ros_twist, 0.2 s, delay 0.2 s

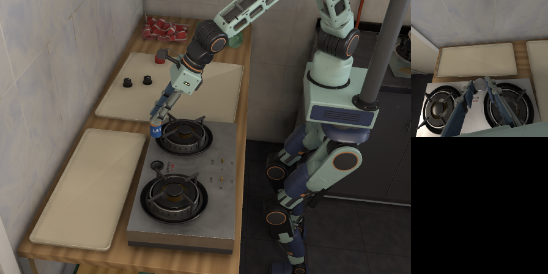R 552 380 1037, 49 14 -86, 28 -96 0, 31. Base. Camera 302 1383 1785, 8 -78 -62, -99 -14 5

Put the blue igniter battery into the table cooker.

twist: {linear: {x: -0.016, y: 0.049, z: -0.115}, angular: {x: 0.00, y: 0.00, z: 0.03}}
gripper: {position: 0.022}
cmd_vel: {linear: {x: 0.000, y: 0.000}, angular: {z: 0.00}}
